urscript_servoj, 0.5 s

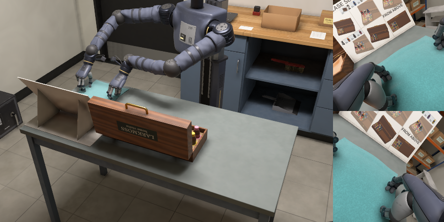R joints 76 59 -99 81 -97 30 -173, 617 -345 817, 1 4 -100, 95 32 2, 40, tips 15 21 124, 23 76 125, 6 77 124, -10 41 63, -21 40 58. L joints 67 -9 -94 71 28 -84 110, 545 -162 818, 9 -16 -98, -94 -33 -3, 38, tips 16 -23 124, 23 -75 125, 7 -77 125, -10 -41 64, -21 -39 58. Torso joints 671. Base. Camera 1451 1394 1885, -53 -64 -56, -76 65 -1
servoj([1.3299, 1.0300, -1.7261, 1.4192, -1.6898, 0.5321, -3.0121]) # right
rq_move(148) # right
set_thumb([0.015, 0.021, 0.124]) # right
set_index([0.023, 0.076, 0.125]) # right
set_middle([0.006, 0.077, 0.124]) # right
set_ring([-0.010, 0.041, 0.063]) # right
set_little([-0.021, 0.040, 0.058]) # right
servoj([1.1772, -0.1635, -1.6366, 1.2459, 0.4952, -1.4659, 1.9231]) # left
rq_move(153) # left
set_thumb([0.016, -0.023, 0.124]) # left
set_index([0.023, -0.075, 0.125]) # left
set_middle([0.007, -0.077, 0.125]) # left
set_ring([-0.010, -0.041, 0.064]) # left
set_little([-0.021, -0.039, 0.058]) # left
set_torso([0.671])
set_base([0.000, 0.000, 0.0000])

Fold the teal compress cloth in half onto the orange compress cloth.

servoj([1.3270, 1.0298, -1.7259, 1.4171, -1.6891, 0.5269, -3.0135]) # right
rq_move(195) # right
set_thumb([0.015, 0.030, 0.123]) # right
set_index([0.023, 0.068, 0.124]) # right
set_middle([0.006, 0.068, 0.125]) # right
set_ring([-0.010, 0.041, 0.059]) # right
set_little([-0.020, 0.041, 0.054]) # right
servoj([1.1757, -0.1663, -1.6382, 1.2401, 0.4948, -1.4649, 1.9232]) # left
rq_move(176) # left
set_thumb([0.015, -0.024, 0.124]) # left
set_index([0.024, -0.073, 0.125]) # left
set_middle([0.007, -0.072, 0.125]) # left
set_ring([-0.010, -0.040, 0.063]) # left
